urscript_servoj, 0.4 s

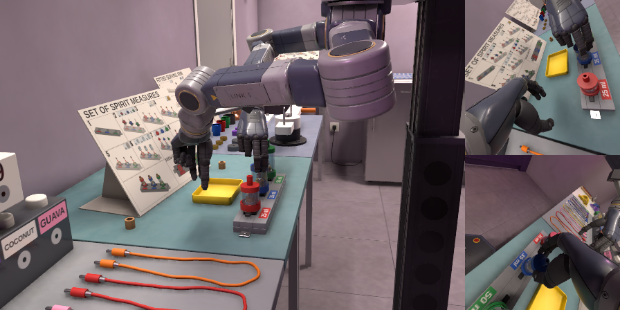R joints 18 80 -107 105 88 -41 -20, 299 80 109, 0 0 -100, -23 97 0, 36, tips 15 20 124, 24 70 125, 6 72 125, -10 41 57, -22 41 52. L joints 86 79 -101 107 102 -55 -47, 393 269 133, 0 0 -100, -50 87 0, 52, tips 15 -13 124, 23 -80 125, 6 -80 125, -10 -41 66, -22 -39 59. Torso joints 658. Base. Camera 98 1115 447, 24 -93 -28, -97 -24 -4
servoj([0.3164, 1.4017, -1.8708, 1.8314, 1.5298, -0.7076, -0.3430]) # right
rq_move(160) # right
set_thumb([0.015, 0.020, 0.124]) # right
set_index([0.024, 0.070, 0.125]) # right
set_middle([0.006, 0.072, 0.125]) # right
set_ring([-0.010, 0.041, 0.057]) # right
set_little([-0.022, 0.041, 0.052]) # right
servoj([1.5057, 1.3733, -1.7627, 1.8659, 1.7828, -0.9628, -0.8241]) # left
rq_move(118) # left
set_thumb([0.015, -0.013, 0.124]) # left
set_index([0.023, -0.080, 0.125]) # left
set_middle([0.006, -0.080, 0.125]) # left
set_ring([-0.010, -0.041, 0.066]) # left
set_little([-0.022, -0.039, 0.059]) # left
set_torso([0.658])
set_base([0.000, 0.000, 0.0000])

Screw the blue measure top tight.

servoj([0.3421, 1.2545, -1.8491, 2.0148, 0.8070, -0.9168, 0.6181]) # right
rq_move(199) # right
set_thumb([0.017, 0.036, 0.121]) # right
set_index([0.023, 0.063, 0.123]) # right
set_middle([0.005, 0.064, 0.123]) # right
set_ring([-0.010, 0.043, 0.056]) # right
set_little([-0.022, 0.041, 0.051]) # right
servoj([1.5053, 1.3742, -1.7620, 1.8669, 1.7828, -0.9630, -0.8225]) # left
rq_move(117) # left
set_thumb([0.016, -0.013, 0.124]) # left
set_index([0.024, -0.080, 0.125]) # left
set_middle([0.006, -0.081, 0.125]) # left
set_little([-0.021, -0.040, 0.059]) # left
set_base([0.000, 0.000, -0.0001])
